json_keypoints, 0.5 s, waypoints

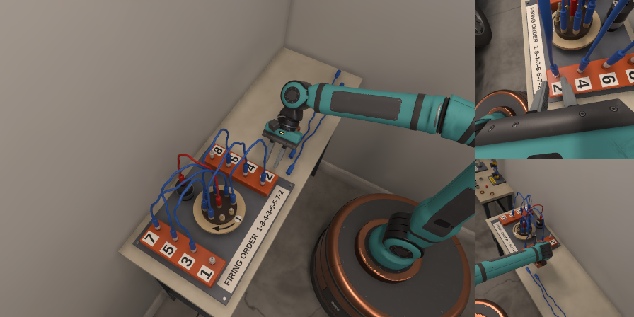R 599 -46 123, 21 60 -78, 94 -33 0, 24. Camera 625 523 1014, 8 -53 -84, -98 -17 2
{"arm": {"points": [574.3, -117.1, 215.7, 578.3, -38.3, 122.7, 619.9, -52.8, 122.6]}}

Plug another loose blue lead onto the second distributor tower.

{"arm": {"points": [593.5, -106.0, 237.5, 558.9, -81.3, 123.1, 598.8, -62.5, 123.6]}}
